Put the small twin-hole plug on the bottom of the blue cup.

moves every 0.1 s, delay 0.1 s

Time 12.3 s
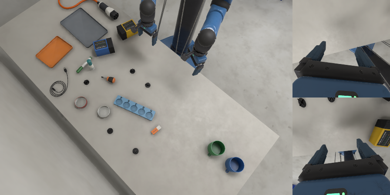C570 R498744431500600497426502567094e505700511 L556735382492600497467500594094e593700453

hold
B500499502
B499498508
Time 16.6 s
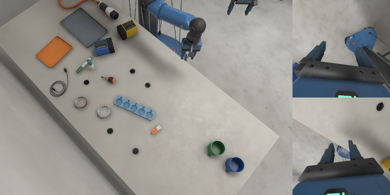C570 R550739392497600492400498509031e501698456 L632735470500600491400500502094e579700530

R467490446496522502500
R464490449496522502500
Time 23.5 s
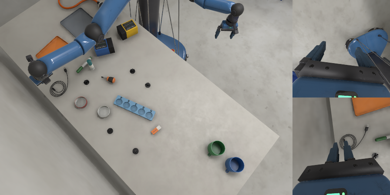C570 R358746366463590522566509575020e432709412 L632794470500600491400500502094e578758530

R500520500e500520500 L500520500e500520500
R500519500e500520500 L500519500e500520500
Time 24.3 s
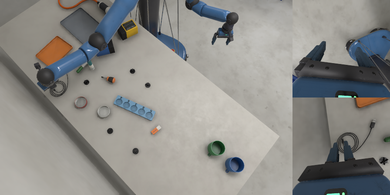C570 R358765366463590522566509575020e432727412 L632812470500600491400500502094e578776530

R500511500e500516499 L500511500e501517499
R500507500e500509499 L500507500e501510499
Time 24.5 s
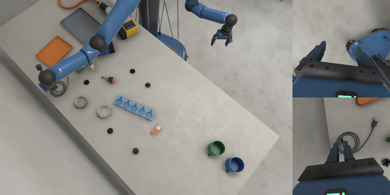C570 R358767366463590522566509575020e432730412 L632814470500600491400500502094e579780530

L500504500e500504500
hold
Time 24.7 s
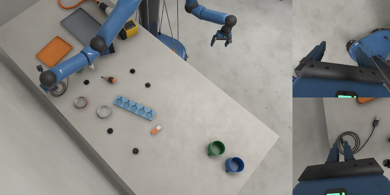C570 R358768366463590522566509575020e432731412 L632815470500600491400500503094e579781530

hold
hold
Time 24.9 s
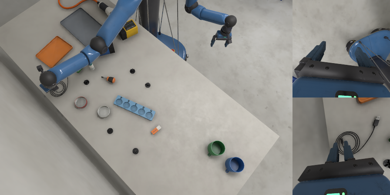C570 R358768366463590522566509575020e432731412 L632816470500600491400500502094e579781530

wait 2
R496511504
R491521507500501500500
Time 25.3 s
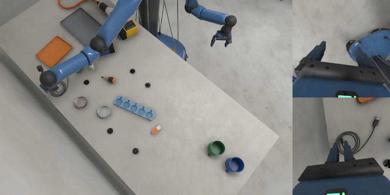C570 R358769366463590522565509575020e432732412 L632816470500600491400500502094e579781530

R490525508
R491523505
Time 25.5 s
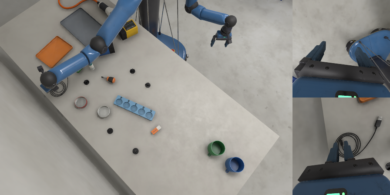C570 R355776369464590522566508574020e431732413 L632816470500600491400500502094e579781530

R495519503
R498512502
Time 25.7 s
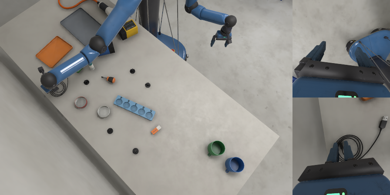C570 R354780369464590522566508574020e430732414 L632816470500600491400500502094e579781530

R500507501
hold
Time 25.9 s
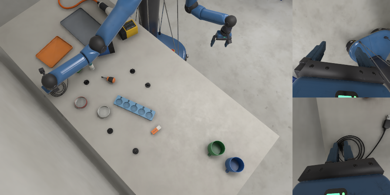C570 R353781370463590522566509574020e430732414 L632816470500600491400500502094e579781530

hold
hold
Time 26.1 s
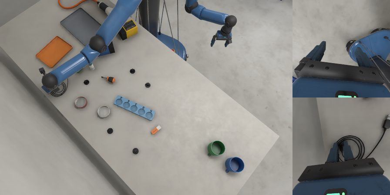C570 R353781370463590522566509574020e430732414 L632816470500600491400500502094e579781530

R500504500501500500480
hold
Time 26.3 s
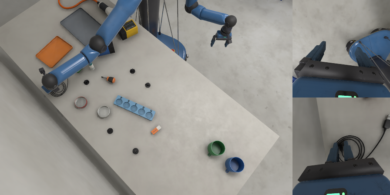C570 R353781370463590522566509574020e430732414 L632816470500600491400500502094e579781530

R500504501500500500500
hold
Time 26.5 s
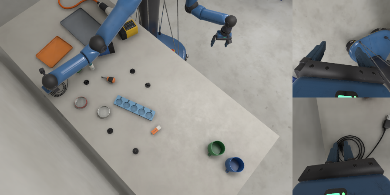C570 R353781370463590523566509575011e431732414 L632816470500600491400500502094e579781530

hold
hold
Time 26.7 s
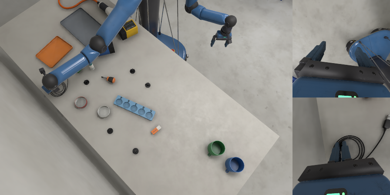C570 R354781370463590522566509574010e431733414 L632816470500600491400500502094e579781530

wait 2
R499492500
R500479500
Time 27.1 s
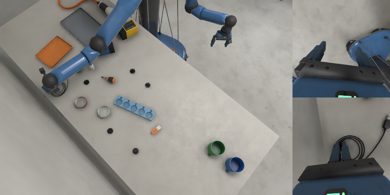C570 R354780370463590522566509575010e431733414 L632816470500600491400500502094e579781530

R501463499
R505454498
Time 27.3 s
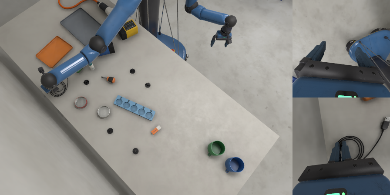C570 R353775370463590522566509575010e430731413 L632816470500600492400500503094e579781530

R510456494500495500500
R515463491501489501500
